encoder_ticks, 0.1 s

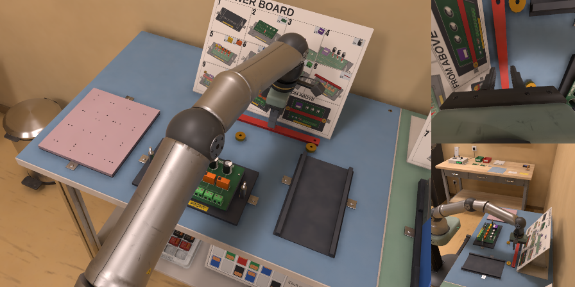R joints 3 57 -13 43 11 80 -104, 733 -98 25, 0 0 -100, -100 -4 0, 32. Torso joints 411. Base. Camera -12 -209 760, 61 22 -76, 40 -91 6
2086,2699,1900,2540,2174,2961,860,32,411,0,0,2048

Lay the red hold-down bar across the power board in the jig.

2083,2699,1901,2563,2172,2938,857,32,411,0,0,2048
